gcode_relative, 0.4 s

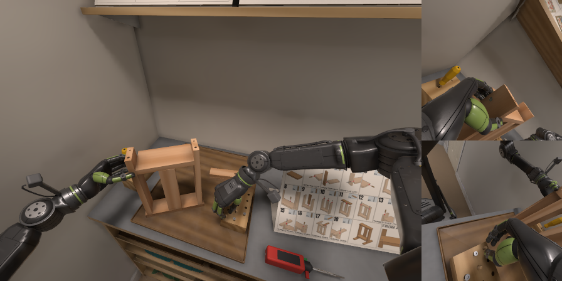R 398 -141 85, 1 0 -100, -12 99 0, 12, tips 15 33 125, 23 60 125, 6 60 126, -10 40 66, -22 39 60. L 515 139 253, 0 -100 0, -100 0 0, 53, tips 15 -14 124, 21 -82 125, 3 -82 125, -12 -82 122, -27 -77 109. Base. Head -13 38. Camera 107 -18 638, 77 -17 -61, -22 -98 0

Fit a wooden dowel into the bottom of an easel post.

T1 G91 G1 X0.0 Y-1.1 Z-15.8 A0.0 B0.0 C0.0 S12.1
T2 G91 G1 X0.0 Y0.0 Z0.0 A0.0 B0.0 C0.0 S38.3
T2 M100 (thumb) -1.4 0.0 0.0
